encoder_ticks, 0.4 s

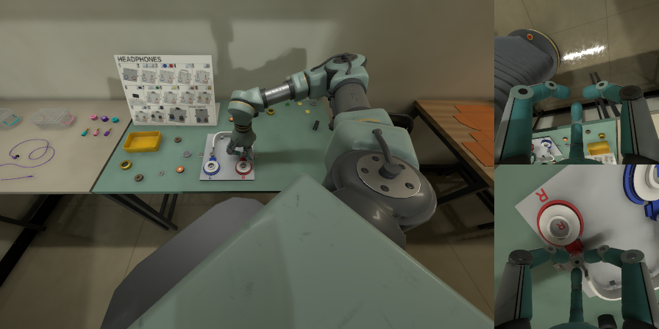R joints 84 62 -104 117 -128 88 -139, 408 -319 37, 0 0 -100, 99 -17 0, 25, tips 0 -20 133, 18 10 132, -18 10 132. L joints 74 80 -60 134 -127 128 74, 314 369 199, 0 0 -100, 42 91 0, 22, tips 0 19 133, 17 -10 132, -17 -9 133. Torso joints 361. Base. Head -41 55. Camera 78 -47 584, 42 -37 -82, -66 -75 0
3002,2753,866,3378,594,3053,465,25,0,-20,133,18,10,132,-18,10,132,2892,2961,1363,3577,599,3499,2888,22,0,19,133,17,-10,132,-17,-9,133,361,0,0,2048,1580,2679

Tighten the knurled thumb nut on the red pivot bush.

2983,2753,893,3375,586,3071,622,12,0,-14,133,12,7,132,-13,8,132,2892,2960,1363,3577,599,3499,2888,22,0,18,133,17,-10,132,-16,-9,133,361,0,0,2048,1581,2679
